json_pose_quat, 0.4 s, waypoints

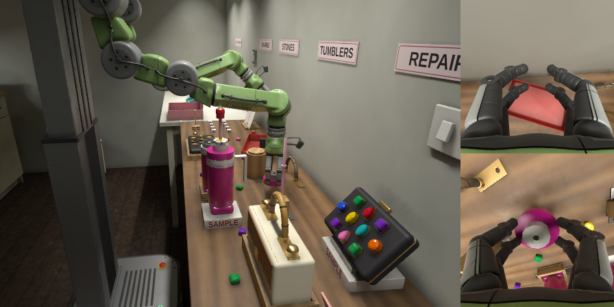R 578 -220 62, 1 0 -100, -34 -94 0, 61, tips 19 -38 146, 18 39 147, -18 38 146, -18 -38 147. L 680 199 240, 71 -7 -70, -9 -100 0, 30, tips 18 23 147, 18 -23 147, -18 -23 147, -18 23 147. Base. Camera 272 -1171 513, 15 93 -35, 99 -16 0
{"right": {"position": [0.578, -0.220, 0.062], "rotation": [0.000, -0.985, 0.170, -0.005], "gripper": 0.061, "thumb": [0.019, -0.038, 0.146], "index": [0.018, 0.039, 0.147], "middle": [-0.018, 0.038, 0.146], "ring": [-0.018, -0.038, 0.147]}, "left": {"position": [0.680, 0.199, 0.240], "rotation": [0.019, 0.922, -0.040, 0.385], "gripper": 0.030, "thumb": [0.018, 0.023, 0.147], "index": [0.018, -0.023, 0.147], "middle": [-0.018, -0.023, 0.147], "ring": [-0.018, 0.023, 0.147]}, "base": [0.000, 0.000, 0.000]}

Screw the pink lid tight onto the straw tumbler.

{"right": {"position": [0.537, -0.141, 0.179], "rotation": [0.001, -1.000, 0.023, 0.000], "gripper": 0.046, "thumb": [0.019, -0.028, 0.145], "index": [0.018, 0.022, 0.144], "middle": [-0.018, 0.023, 0.144], "ring": [-0.018, -0.022, 0.144]}, "left": {"position": [0.679, 0.200, 0.240], "rotation": [0.019, 0.921, -0.040, 0.386], "ring": [-0.018, 0.022, 0.147]}}
